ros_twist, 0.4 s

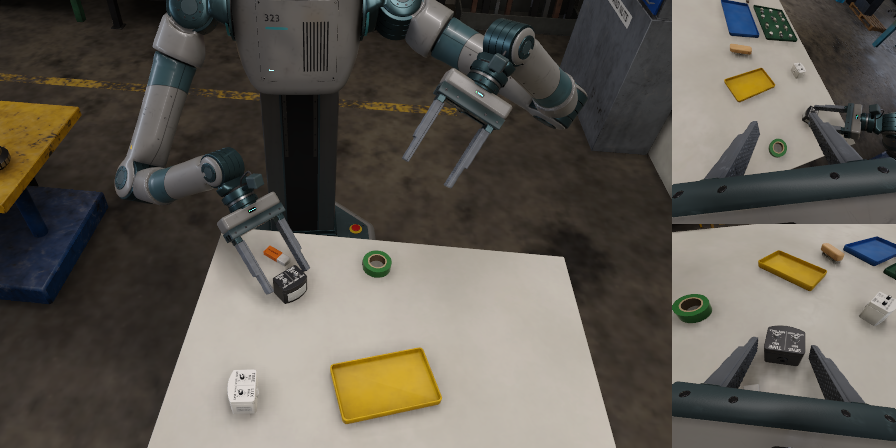R 621 -32 34, 62 48 -62, 61 -79 0, 82. L 577 237 281, 51 -53 -68, -34 -85 41, 80. Camera 1311 9 888, -70 6 -71, 6 100 3

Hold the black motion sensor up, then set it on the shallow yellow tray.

right_twist: {linear: {x: 0.008, y: 0.006, z: -0.011}, angular: {x: 0.00, y: 0.00, z: 0.00}}
right_gripper: {position: 0.082}
left_twist: {linear: {x: 0.000, y: 0.000, z: 0.000}, angular: {x: 0.00, y: 0.00, z: 0.00}}
left_gripper: {position: 0.080}
